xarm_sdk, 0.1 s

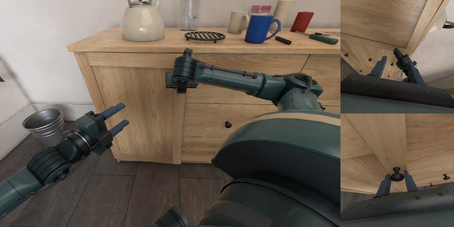R 468 -466 676, 56 -54 -63, -69 -72 1, 35. L 458 -195 675, 26 -97 -1, 1 -1 100, 56. Camera 93 -59 962, 58 -54 -62, -68 -73 0
right.set_servo_cartesian([468.0, -465.8, 676.3, 179.1, -50.7, -42.9])
right.set_gripper_position(270)
left.set_servo_cartesian([458.4, -194.5, 674.7, 90.5, 0.2, 14.8])
left.set_gripper_position(430)

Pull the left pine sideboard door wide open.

right.set_servo_cartesian([442.6, -427.1, 676.3, 178.3, -50.8, -47.3])
right.set_gripper_position(3)
left.set_servo_cartesian([458.1, -194.4, 674.9, 90.4, 0.2, 14.8])
